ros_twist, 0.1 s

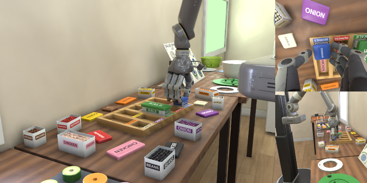R 541 -163 925, 0 4 -100, 3 100 4, 61, tips 0 -42 175, 30 41 178, 0 42 178, -30 41 178. Base. Camera -97 770 1220, 67 -70 -24, -72 -69 -2

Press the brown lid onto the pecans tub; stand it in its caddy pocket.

twist: {linear: {x: 0.005, y: 0.005, z: 0.044}, angular: {x: 0.00, y: 0.00, z: 0.00}}
gripper: {position: 0.061}
thumb: {thumb_x: 0.000, thumb_y: 0.000, thumb_z: 0.000}
index: {index_x: 0.000, index_y: 0.000, index_z: 0.000}
middle: {middle_x: 0.000, middle_y: 0.000, middle_z: 0.000}
ring: {ring_x: 0.000, ring_y: 0.000, ring_z: 0.000}
cmd_vel: {linear: {x: 0.000, y: 0.000}, angular: {z: 0.00}}
